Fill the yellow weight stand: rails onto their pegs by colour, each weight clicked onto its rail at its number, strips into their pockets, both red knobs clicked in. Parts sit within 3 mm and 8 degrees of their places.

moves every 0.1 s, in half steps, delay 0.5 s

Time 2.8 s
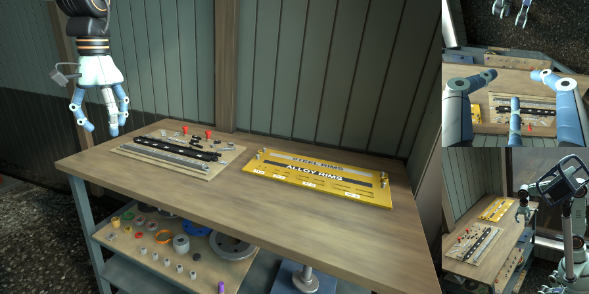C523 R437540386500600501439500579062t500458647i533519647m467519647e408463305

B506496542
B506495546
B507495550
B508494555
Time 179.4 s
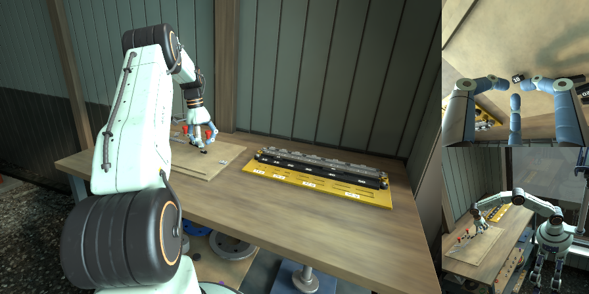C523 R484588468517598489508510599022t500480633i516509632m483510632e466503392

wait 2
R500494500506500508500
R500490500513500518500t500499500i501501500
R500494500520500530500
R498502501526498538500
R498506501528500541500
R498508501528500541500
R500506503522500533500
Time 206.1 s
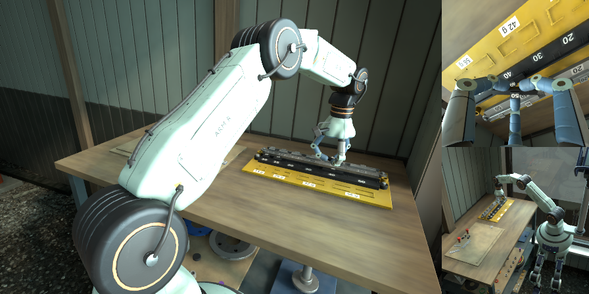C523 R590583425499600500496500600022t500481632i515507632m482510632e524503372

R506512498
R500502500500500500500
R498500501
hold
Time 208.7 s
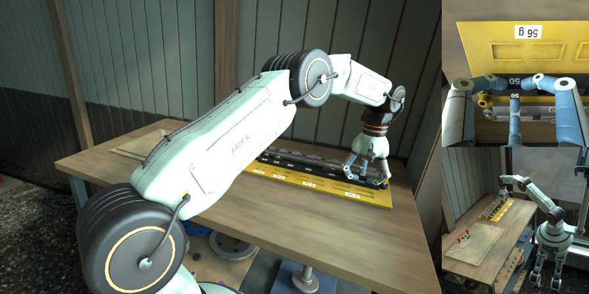C523 R608592415500600500448500586030t500477632i518509632m478512633e536513368

R506474508500502500500
R506482508t500506500i495498500m505497500
R502496503
R501504502
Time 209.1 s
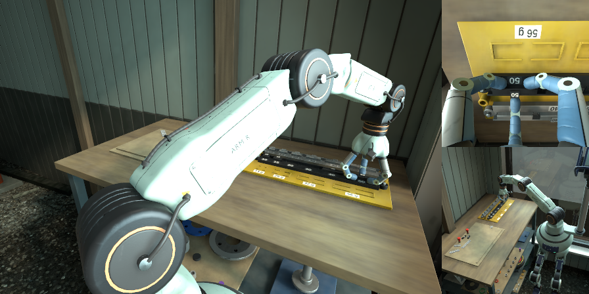C523 R608591415500600500448500586033t500476633i521512633m478512633e536513368

R500504500t500504500i495497500m505497500
R500504500i496497500m505497500
R500504500t500503500i496497500
R500504500t500504500i495497500m505497500
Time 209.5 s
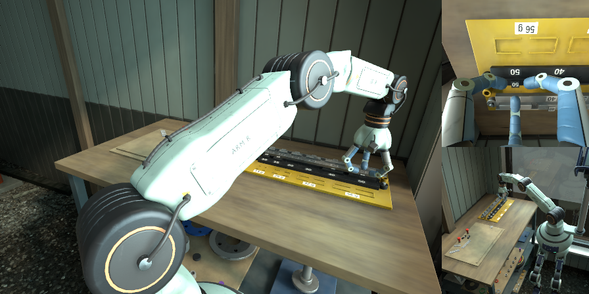C523 R609586416501600500449500586029t500478633i520511633m480511633e536514368

R500504500t500504500i495497500m505497500
R500504500t500505500i495497500m505497500
R500504500t500505500i495497500m505497500
R500506500t500505500i495497500m505497500
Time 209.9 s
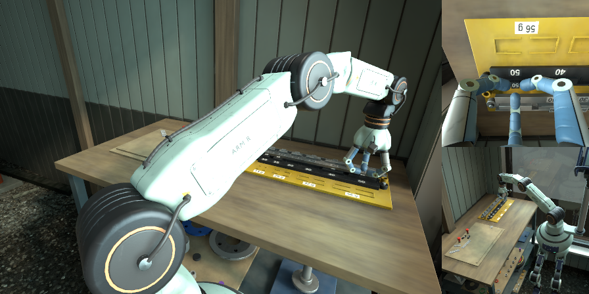C523 R609587416500600500449500586018t500483633i515509633m485508633e537514368

R500510500t500505500i495497500m505497500
R500514500t500505499i496498499
R500522500498500501500t500503498i495498497m504498497
R500528500t500506496i492496494m508496494
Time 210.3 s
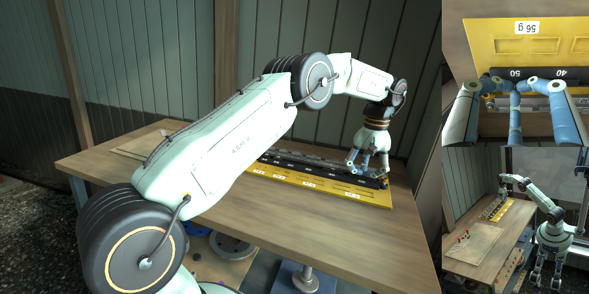C523 R609588416500600500449500586005t500488633i509505633m491505633e537514368

R499534498t500508494i489494491m511494491
R499536498
R500540500
R500538500i490495495m510494495
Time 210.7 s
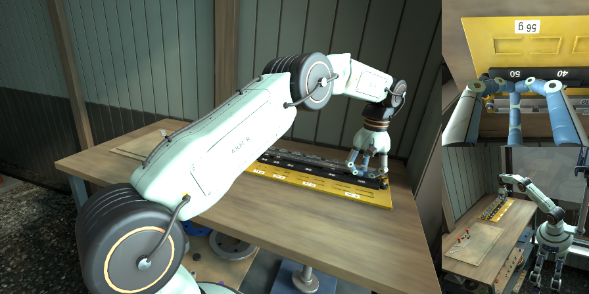C523 R609589416501600501449500586000t500492634i507503634m493503634e537515369

R500538500
hold
hold
R500518500
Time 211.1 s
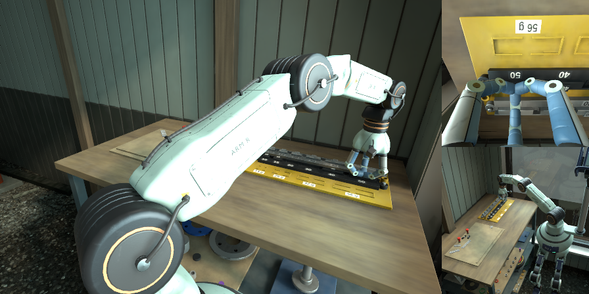C523 R609590416501600501449500586000t500493631i506503630m494503631e537515369

R497496502
R484466509500500503500
R465440521503498500500t500507496
R436446538506498501500t500502497i495498496m505498496
R413472554505498504500t500493499i505504499m495504499
R405490560505496504500t500488500i512508500m488507500
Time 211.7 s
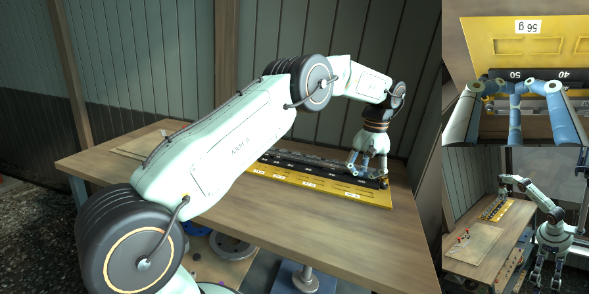C523 R609590416501600500449500586000t500493632i506502631m494503632e537515369

R402498563508496504500t500488501i512508501m488507501
R401500561508496504500t500492501m491505501
R402500560505496504500
R402500563507496502500
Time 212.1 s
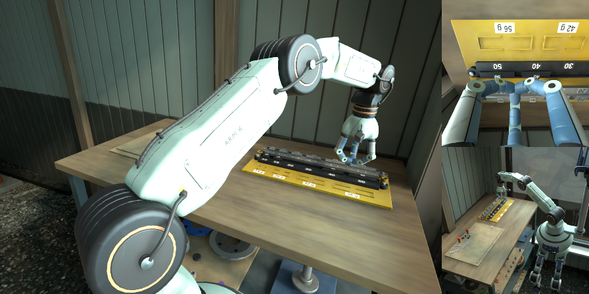C523 R598580422500600503448498585000t500492633i506502632m494503633e531508370

R402500563508498504500
R402500560508498504500
R401500561508496504500
R404500561507496502500
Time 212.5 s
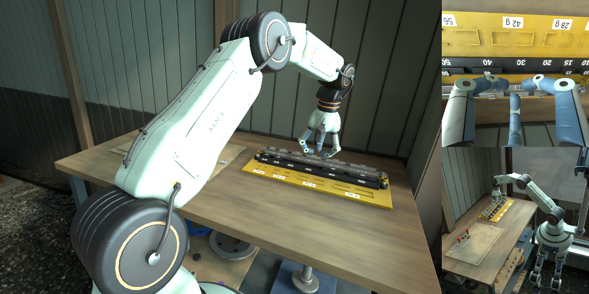C523 R576579436497600507446492584024t500479633i517510633m483510633e517499374

R404500561507496502500
R404500561508496504500
R402500563508496504500
R404500561507496502500
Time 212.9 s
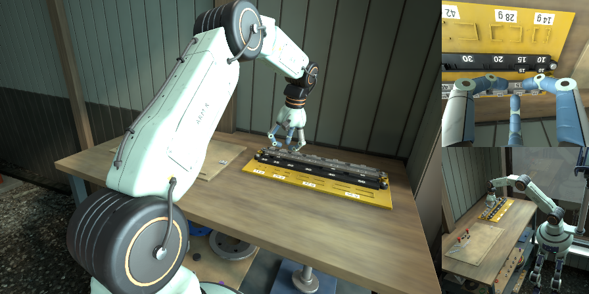C523 R554580450495599513444486582026t500479633i518511633m482510633e505494377

R402502560507496502500
R404502561508498504500
R404500561508498504500
R402500563508496504500
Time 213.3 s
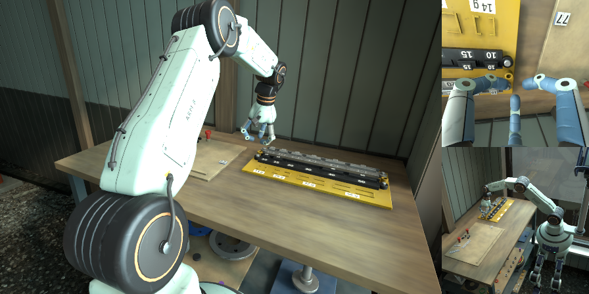C523 R532580463492598518442481579026t500479633i518511633m482510633e495493381

R404500561510496503500
R402502563508496501500
R402504563507496502500
R413514554507496502500
